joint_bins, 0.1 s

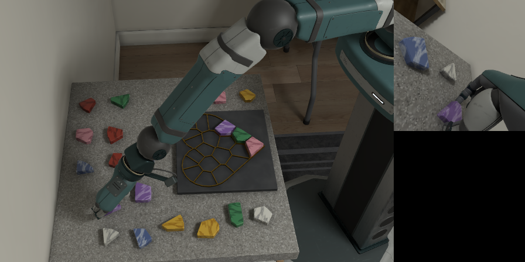R joints 0 74 66 -2 -35, 785 -9 18, 17 -34 -92, 89 45 0, 24, tips 15 19 125, 16 72 125, 6 44 73. Torso joints 787. Base. Camera 830 651 1063, -25 -59 -77, -92 39 0

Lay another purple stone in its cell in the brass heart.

129 129 124 134 145 21 128 128 128 128 126 128 128 128 127 128 128 128 128
